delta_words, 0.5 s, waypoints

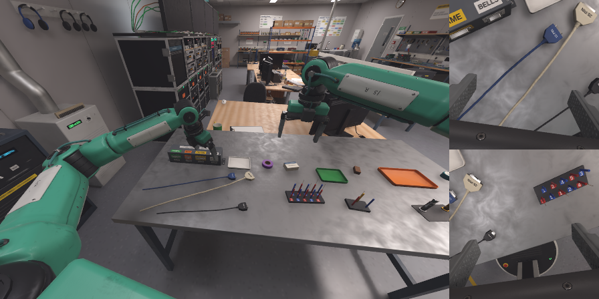R 262 286 459, 0 100 0, 96 0 -28, 110. L -84 407 521, 22 96 17, 75 -6 -66, 110. Camera 607, 0 60 80, 100 0 0

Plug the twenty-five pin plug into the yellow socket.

R right 1 tipaway 0 L right 171 down 110 away 18 tipaway 10 cw 18 tipright 8 close 40
